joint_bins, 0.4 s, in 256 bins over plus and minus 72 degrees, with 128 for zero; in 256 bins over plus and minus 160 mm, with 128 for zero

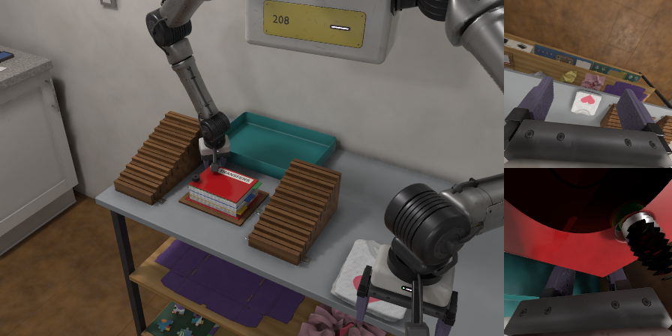R joints -42 45 -52 84 -6 -41 32, -171 -382 21, -22 -17 -96, 62 -79 0, 44. L joints 50 45 -56 95 63 -95 41, 536 289 387, 0 0 -100, 0 -100 0, 94. Torso joints 653. Base. Camera 1016 275 943, -75 -33 -57, -40 92 0

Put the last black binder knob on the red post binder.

128 128 128 128 128 128 128 57 128 128 128 128 128 128 128 255 128 128 128 128
